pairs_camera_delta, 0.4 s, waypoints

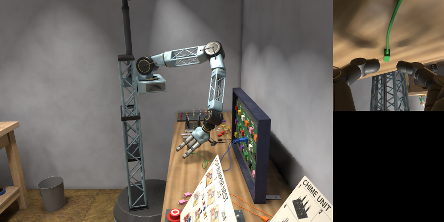R 166 242 1708, -40 73 55, -67 18 -72, 30, tips 0 -28 158, 30 125 157, 0 25 160, -30 125 157. Base. Camera 753, -5 -96 -28

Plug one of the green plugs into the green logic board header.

position x=-6 y=+17 z=+13 rotation rx=+3.9 ry=-5.8 rz=+7.0 grip=+1 thumb thumb_x=+0 thumb_y=+0 thumb_z=+0 index index_x=+0 index_y=+0 index_z=+0 middle middle_x=+0 middle_y=+0 middle_z=+0 ring ring_x=+0 ring_y=+0 ring_z=+0 | base forward=+0 left=+0 turn_left=+0.0
